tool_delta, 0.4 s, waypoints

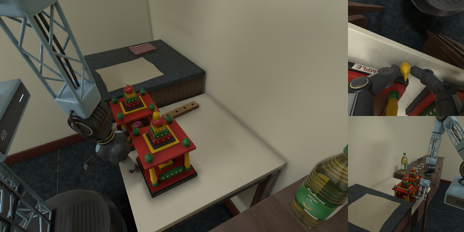R -216 574 432, 10 98 16, -72 -4 69, 18, tips 0 -23 176, 30 124 158, 0 18 179, -30 125 157. Base. Camera 1364, -4 63 77, 100 7 0

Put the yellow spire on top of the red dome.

R487504426500500500483t500507497i500488510m500489495r500489509 B500500500
